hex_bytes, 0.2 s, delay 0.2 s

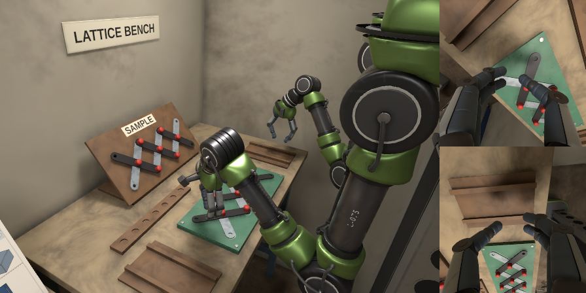R 275 516 1073, 1 100 0, 89 -1 -45, 35, tips 0 -26 145, 12 25 146, -12 26 147. L -2 528 621, 2 100 -1, -38 2 93, 20, tips 0 19 145, 12 -19 146, -12 -18 146. Base. Camera 613, 2 47 88, 100 -5 0

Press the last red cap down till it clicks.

800800800800800800B9780080080080080080080080080096774A76D7DC7FE6C4CFD800800800800800800800800800800800800
